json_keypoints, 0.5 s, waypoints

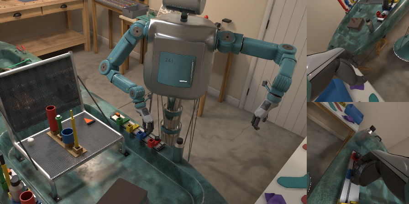R 317 -101 33, 0 0 -100, 73 69 0, 25, tips 14 25 125, 24 64 125, 7 65 125. L 363 460 247, -24 20 -95, -73 61 31, 40, tips 15 -19 124, 24 -74 125, 6 -74 126. Base. Camera 1553 144 1066, -82 -15 -55, -22 97 6
{"right": {"points": [317.4, -100.7, 153.1, 301.1, -115.9, 33.1, 333.5, -85.2, 33.1], "thumb": [13.5, 25.3, 124.5], "index": [23.6, 64.4, 125.3], "middle": [6.7, 65.5, 125.3]}, "left": {"points": [391.3, 435.9, 361.6, 340.9, 478.0, 256.8, 384.6, 441.6, 238.2], "thumb": [15.4, -19.2, 124.4], "index": [23.5, -74.2, 125.4], "middle": [6.0, -73.8, 125.6]}, "base": [0.0, 0.0, 0.000]}

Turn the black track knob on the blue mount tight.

{"right": {"points": [317.7, -103.2, 152.6, 323.6, -128.1, 32.6, 311.1, -78.9, 32.5], "thumb": [14.8, 24.1, 124.5], "index": [23.6, 69.7, 125.2], "middle": [6.6, 69.5, 125.3]}, "left": {"points": [392.6, 434.8, 361.5, 342.1, 477.0, 256.7, 385.7, 440.7, 238.1], "thumb": [15.5, -19.8, 124.0], "index": [23.6, -74.2, 125.4], "middle": [6.0, -73.2, 125.1]}, "base": [0.1, 0.0, 0.000]}
